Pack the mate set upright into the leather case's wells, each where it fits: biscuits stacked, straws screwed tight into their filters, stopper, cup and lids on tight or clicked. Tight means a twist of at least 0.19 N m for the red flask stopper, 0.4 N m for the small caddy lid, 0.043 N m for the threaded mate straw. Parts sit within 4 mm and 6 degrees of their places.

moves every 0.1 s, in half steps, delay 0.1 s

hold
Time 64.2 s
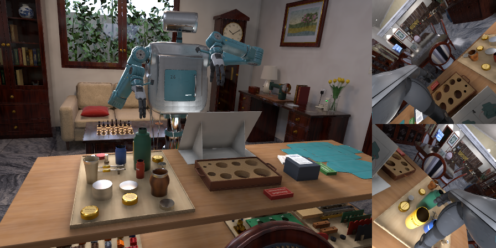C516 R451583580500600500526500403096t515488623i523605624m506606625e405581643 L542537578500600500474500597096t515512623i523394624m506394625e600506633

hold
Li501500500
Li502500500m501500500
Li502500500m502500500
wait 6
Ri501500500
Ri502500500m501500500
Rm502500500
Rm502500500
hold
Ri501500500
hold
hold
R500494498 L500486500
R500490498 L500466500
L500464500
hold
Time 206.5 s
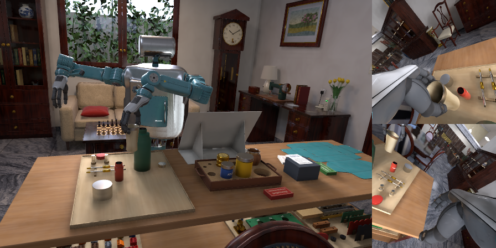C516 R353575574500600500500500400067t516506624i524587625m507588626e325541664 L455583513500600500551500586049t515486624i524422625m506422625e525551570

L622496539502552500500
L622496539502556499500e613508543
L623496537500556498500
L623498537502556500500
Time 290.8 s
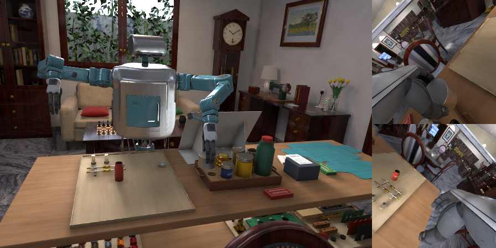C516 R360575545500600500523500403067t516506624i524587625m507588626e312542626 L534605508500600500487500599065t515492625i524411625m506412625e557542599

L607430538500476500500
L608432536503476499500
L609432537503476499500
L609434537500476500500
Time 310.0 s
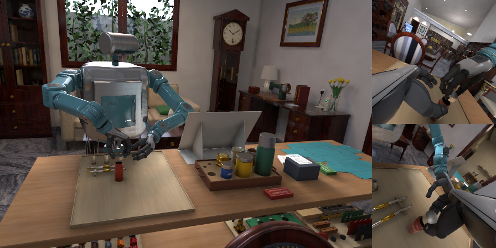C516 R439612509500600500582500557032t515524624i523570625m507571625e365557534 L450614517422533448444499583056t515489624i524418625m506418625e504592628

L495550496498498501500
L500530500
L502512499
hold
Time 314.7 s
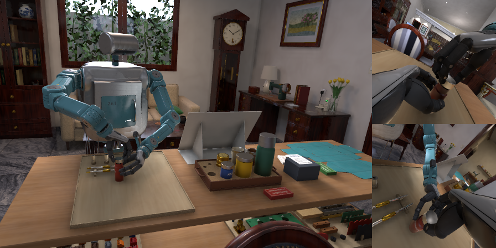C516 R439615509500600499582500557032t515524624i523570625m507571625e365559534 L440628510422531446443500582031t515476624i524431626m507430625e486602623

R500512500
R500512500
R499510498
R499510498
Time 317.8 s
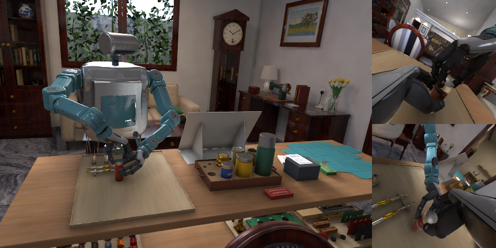C516 R438618509500600499582500557032t516524624i523570625m506570625e365561535 L440628510422531446443500582031t515476624i524431626m507430625e486602623

hold
hold
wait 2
R498502501
hold
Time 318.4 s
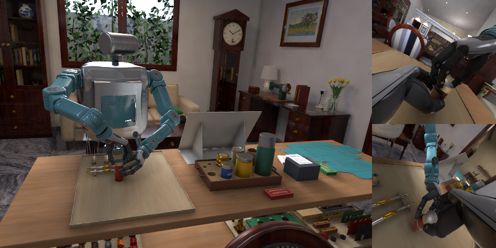C516 R438618509501600499582500557032t515523624i523570625m506571625e365561535 L440628510422531446443500582031t516476624i524431626m507431625e486602623

hold
hold
R500502500500528500500e467492494
R500502500500556500500
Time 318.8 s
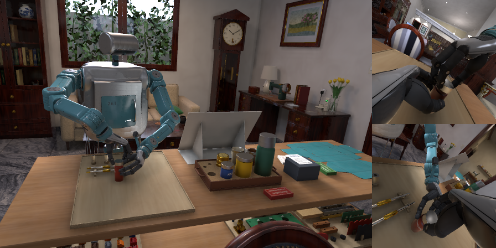C516 R439618509500600499583500556032t515523624i523570625m506570625e365561535 L440628510422531446443500582031t516476624i524431626m507431625e486602623

R498502501500574500500e427474491
R500504500500582500500
R500504500500580500500e456448497
R498504501499572498500
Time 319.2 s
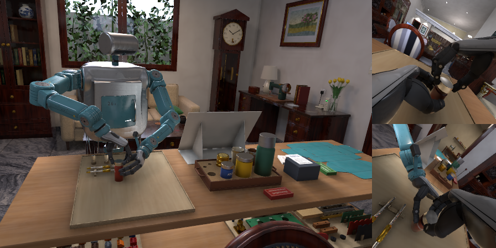C516 R439618509499600499600501506032t514523624i524570625m506570625e352556533 L440628510422531446443500582031t516476624i524431626m507431625e486602623

R498504501499566498500
R500504500502564499500e508450501
R500504500502564499500t503517496m500492498
R501504502500566500500
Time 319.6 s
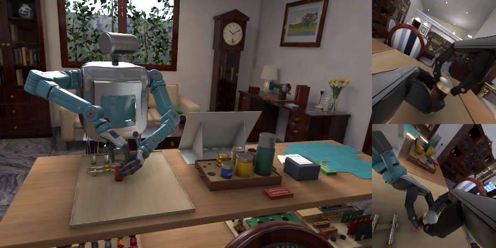C516 R439618509500600500592500460032t514523624i524570625m506570625e350545533 L440628510422531446443500582031t516476624i524431626m507431625e486602623

R500504500498570501500
R502504499498582501500e537504500
R502504499500596500500
R502504499500606500500e576508507
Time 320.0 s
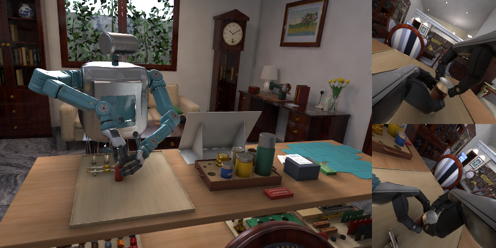C516 R439618509500600500558500419032t515523624i524570625m506570625e355543533 L440628510422531446443500582031t516476624i524431626m507431625e486602623

R502504499498610501500
R502504499500610503500e596514520
R500504500500610503500
R500504500500610503500
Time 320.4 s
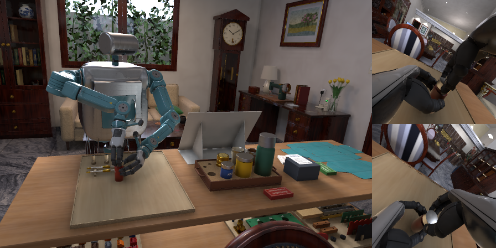C516 R439618509500600500485500401032t515523624i524570625m506570625e371545535 L440628510422531446443500582031t516476624i524431626m507430625e486602623

R500504500498610501500
R500504500500600500500e585534543
R500504500501584502500
R498504501501554502500
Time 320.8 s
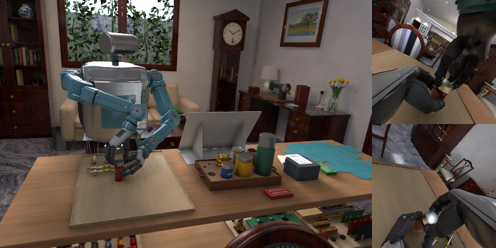C516 R439619508500600500419500442032t514523624i524570625m506570625e393553545 L440628510422531446443500582031t516476624i524430626m507430625e486602623

R500504503500524500500
hold
hold
R500502503t502512498i499495499m500495499
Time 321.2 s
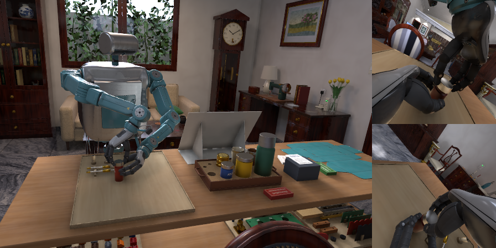C516 R439619508500600500413500451032t514523624i524570625m506570625e395555547 L440628510422531446443500582031t516476624i524431626m507430625e486602623

R498500504t501503500i500499500m500499500
R495500503t500499500i500501500m500501500
R495500503500496500500t500499500i500501500m500501500
R497500502500472500500t500499500i500502500m500502500 L502500499
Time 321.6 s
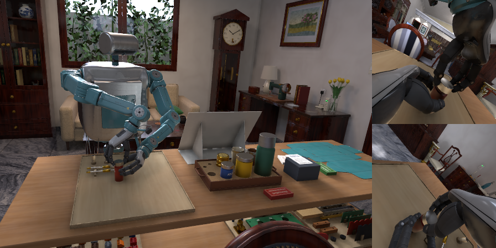C516 R438618509500600500413500451035t515521625i524571625m506571625e395554546 L440628510422531446443500582031t516476624i524431626m507431625e486602623

R499498498500442500500t500498500i500502500m500503500
R499498498500414500500t500495500i500505500m500505500e430464461
R499500498500396500500
R499500498500388500500t500497499
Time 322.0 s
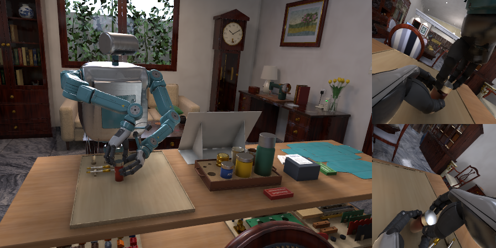C516 R438618509500600499453499412044t515517625i524576625m506576625e381548538 L440628510422531446443500582031t516476624i524431626m507431625e486602623

R499500498502388499500e406472471
R502500499502388499500
R502498499502388499500
R502500499502388499500t500501500e417490491
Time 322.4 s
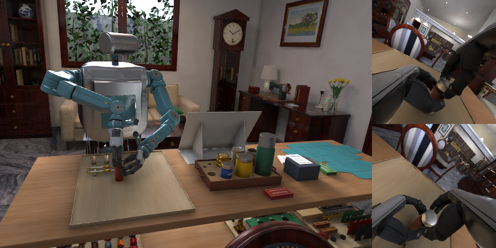C516 R438619509500600500522500402046t515516624i524577625m506577625e366544534 L440628510422531446443500582031t516476624i524431626m507431625e486602623

R502500499502390499500
R502500499502406499500e463484500
R502498496500426497500
R502498496500438497500
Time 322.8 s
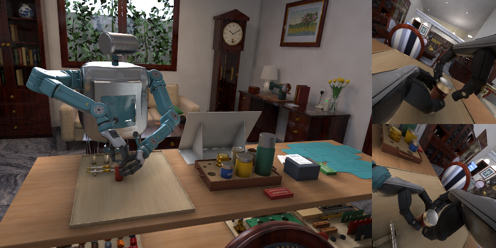C516 R438619509499600500581501442045t515517624i524577625m506577625e353542533 L440628510422531446443500582031t516476624i524431626m507431625e486602623

R502500496500440500500
R502500496500440500500e490548497
R502498499500438500500e489572498
R500500500500436500500i500499500m500499500e501578502
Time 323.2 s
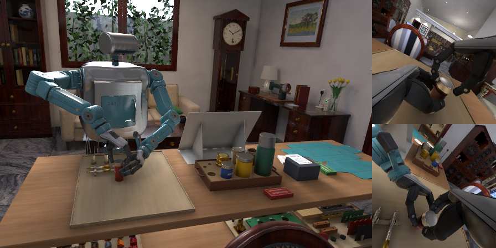C516 R439618508500600500598500481045t515517624i524577625m506577625e351546533 L440628510422531446443500582031t516476624i524431626m507431625e486602623

R500500500500432500500t500504500i500495500m500495500
R501500502499430498500
R501500502499448498500t500504500i500495500m500495500
R501502502500474500500t500503500i500495500m500495500
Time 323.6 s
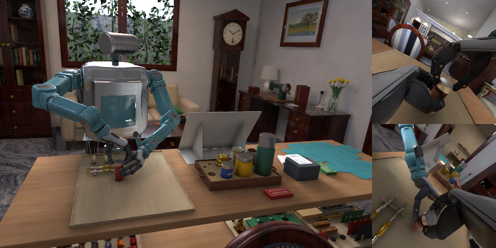C516 R439618508500600500596500527037t515520624i524572625m506572625e354558533 L440628510422531446443500582031t516476624i524431626m507431625e486602623

Rt500503500i500495500m500495500
Rt500499500i500499500m501500500
R499500498498522501500t501507499i499498499m500498499
R499502498498552501500t501515497i499495498m500495498
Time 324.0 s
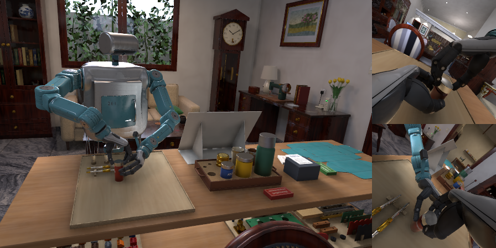C516 R439618508500600500595500532035t515520624i524570625m506570625e357560534 L440628510422531446443500582031t516476624i524431626m507431625e486602623

R499502498500568500500t502519496i499492498m499492497e453462497
R497502500499570498500t502517496
R497502500500568500500t502517496i499491498m500491497
R498502501502566499500e500446500
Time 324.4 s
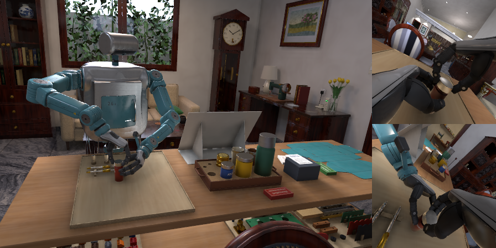C516 R439619508500600499599500486032t515523624i524570625m506569625e350553533 L440628510422531446443500582031t516476624i524431626m507431625e486602623

R498502501502564499500
R498502501500564500500
R500502500500566500500
R499502498500580500500
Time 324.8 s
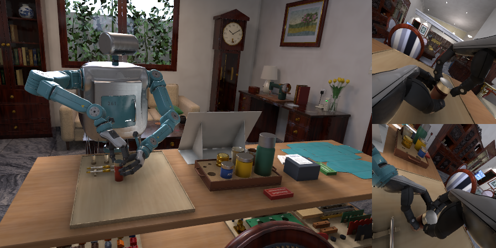C516 R438619508500600500583500444032t515523624i524570625m507569625e350545533 L440628510422531446443500582031t516476624i524431626m507431625e486602623

R497502500500598500500e550506501
R498502501500612500500
R500502500500616500500e589508510
R500502500500618500500
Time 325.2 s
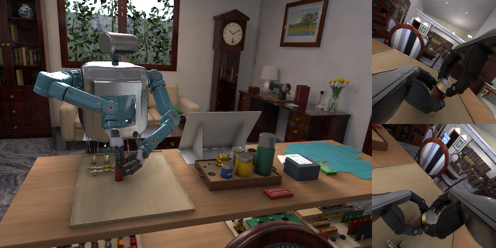C516 R438619508500600500527500404032t515523624i524570625m507569625e359546533 L440628510422531446443500582031t516476624i524431626m507431625e486602623

R500502503498618501500
R500502503498616501500e604528532
R500502503500616503500
R500502503500606503500
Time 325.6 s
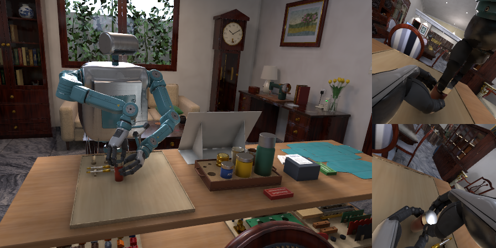C516 R438619509501600500446500416032t515523624i524570625m507569625e379550538 L440628510422531446443500582031t516476624i524431626m507431625e486602623

R500502503500590500500
R500502503500560500500
hold
R500502500498506501500
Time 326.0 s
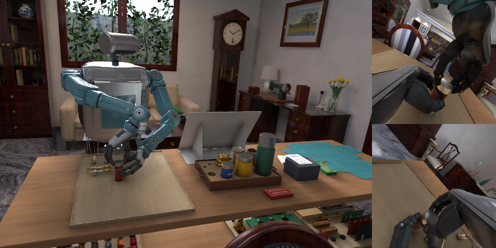C516 R438619509500600501410500457032t516523624i524570625m507569625e395556546 L440628510422531446443500582031t516477624i524431626m507431625e486602623

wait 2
Rt501512498i499494499m500494499
R499500498t500504500i500498500m500498500
Rt500499500i500501500m500501500
Rt500499500i500501500m500501500
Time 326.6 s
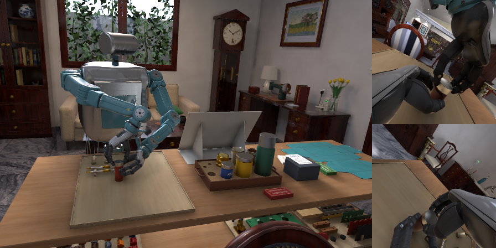C516 R438619509500600500409500458033t516522624i524570625m507569625e396557547 L440628510422531446443500582031t516476624i524431626m507431625e486602623

Rt500499500i500502500m500502500
R500500500t500498500i500503500m500503500
Rt500497500i500504500m500504500
hold
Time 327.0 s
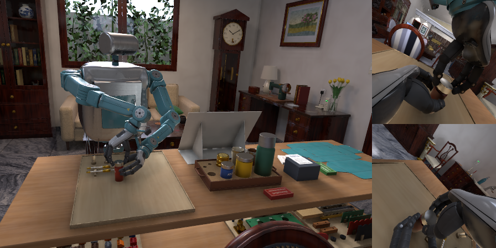C516 R438619509500600500410500457037t516520624i525572625m507571625e396557547 L440628510422531446443500582031t516476624i524431626m507431625e486602623

Rm500503500
Ri499501500m500503500
Ri499501500
hold
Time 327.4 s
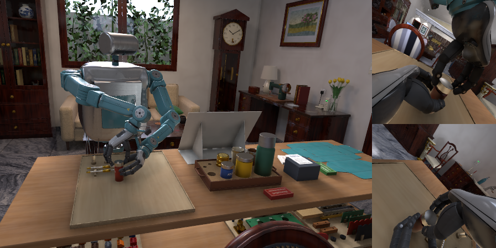C516 R438619509500600500410500457044t516517624i524576625m507576625e396557547 L440628510422531446443500582031t516476624i524431626m507431625e486602623

R500498500500492500500i500501500
R500498500500468500500e470482479
R499500498500440500500
R496500498500414500500
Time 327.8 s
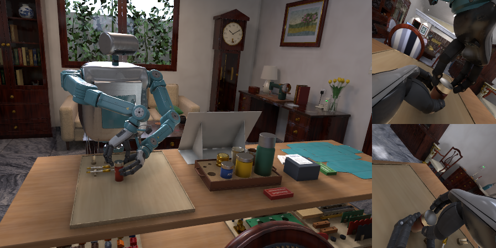C516 R438619509500600499417500444045t516517624i524576625m507577625e393555545 L440628510422531446443500582031t516476624i524431626m507431625e486602623

R499500498502398499500 Lt501480495i499510497m499509498
R499498498502392499500e410464464
R500500500500392500500
R500500500500392500500t499500500
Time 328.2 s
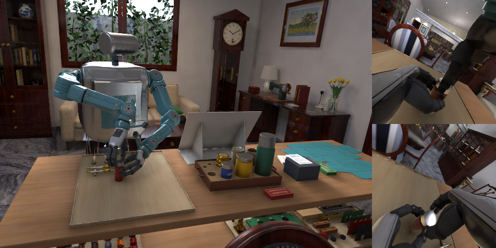C516 R438619508500600500475500403045t516517624i524577625m507577625e377549537 L440628510422531446443500582031t516476624i524431625m506431626e486602623

R502502499502390499500e408486482
R500500497502390499500
R500500497500394500500
R502498499500406500500e450488499
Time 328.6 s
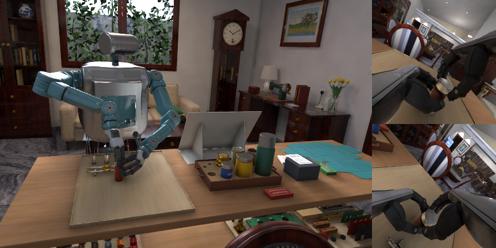C516 R438619509499600500551500414045t515517624i524577625m507577625e358546533 L440628510422531446443500582031t515476624i524431625m506431626e486602623

R502500499502420499500e474478501
R503498498502428499500
R502498496502432499500
R502498496502436499500
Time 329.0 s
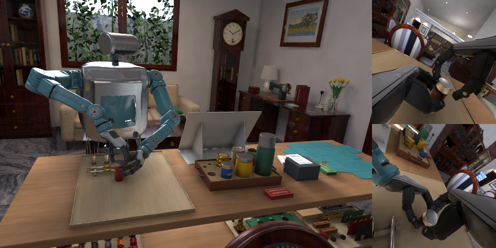C516 R438619509499600500590501456045t515517624i524577625m507577625e351543533 L440628510422531446443500582031t515476624i524431625m506431626e486602623

R502500496499436498500t500501500m500499500e492560499
R502500499500434500500t500505500i500495500m500495500
R500502500500432500500
R501500502499446498500t500505500m500495500
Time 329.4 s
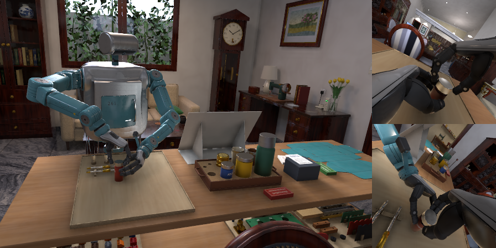C516 R439619508500600500600500500040t515519624i524574625m507574625e350552533 L440628510422531446443500582031t515476624i524431625m506431626e486602623

R501500502499472498500t500504500i500495500m500495500
R500500500500492500500t500501500i500500501m500495500
Rt500503500i500499500m500499500
R500502500500518500500t501510498i499496499m499497499
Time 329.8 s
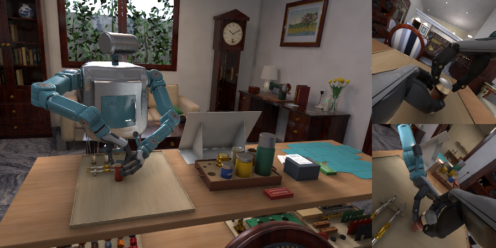C516 R439619508500600500598500519035t515521625i524572626m507570626e354557533 L440628510422531446443500582031t515476624i524431625m506431626e486602623

R499502498498546501500t501517496i499493498m499494497
R497502500498562501500t501513497i499495499m500495498
R497502500500566500500t501514497i499492499m500492498
R498502501502566499500t501516496i499491498
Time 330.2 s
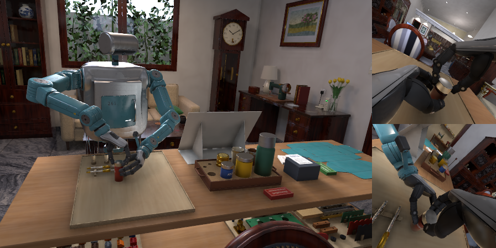C516 R439619508500600499599500487032t515524624i524571625m506570625e350553533 L440628510422531446443500582031t516476624i524431625m506430626e486602623

R498502501502568499500t501518496i499490498m499490497
R498502501500570500500
R500502500500574500500t502518495
R499502498500582500500m500491497
